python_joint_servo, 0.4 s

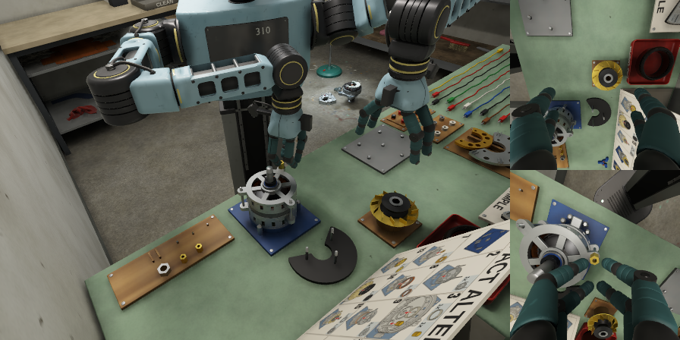R joints 92 10 -89 107 -88 91 132, 337 51 135, 0 0 -100, -82 57 0, 17, tips 19 -16 130, 19 17 131, -19 10 129, -19 -9 129. L joints 130 58 -118 114 -69 89 79, 423 241 220, 0 0 -100, 87 49 0, 108, tips 19 62 132, 19 -62 131, -19 -62 131, -19 63 131. Torso joints 700. Base. Camera 917 -51 611, -76 3 -65, 11 99 -9
right.servo_j([1.609, 0.172, -1.547, 1.869, -1.529, 1.589, 2.306])
right.gripper.move(0.017)
right.move_thumb(0.019, -0.016, 0.130)
right.move_index(0.019, 0.017, 0.131)
right.move_middle(-0.019, 0.010, 0.129)
right.move_ring(-0.019, -0.009, 0.129)
left.servo_j([2.275, 1.015, -2.055, 1.983, -1.200, 1.558, 1.387])
left.gripper.move(0.108)
left.move_thumb(0.019, 0.062, 0.132)
left.move_index(0.019, -0.062, 0.131)
left.move_middle(-0.019, -0.062, 0.131)
left.move_ring(-0.019, 0.063, 0.131)
torso.move(0.700)
base.move(0.000, 0.000, 0.000)

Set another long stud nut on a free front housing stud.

right.servo_j([1.679, 0.296, -1.409, 1.883, -1.413, 1.721, 1.804])
right.gripper.move(0.020)
right.move_thumb(0.019, -0.018, 0.131)
right.move_index(0.019, 0.018, 0.131)
right.move_middle(-0.019, 0.018, 0.130)
right.move_ring(-0.019, -0.017, 0.130)
left.servo_j([2.274, 1.012, -2.054, 1.982, -1.199, 1.558, 1.388])
left.gripper.move(0.109)
left.move_thumb(0.019, 0.062, 0.131)
left.move_index(0.019, -0.063, 0.131)
left.move_middle(-0.019, -0.063, 0.132)
left.move_ring(-0.019, 0.063, 0.132)
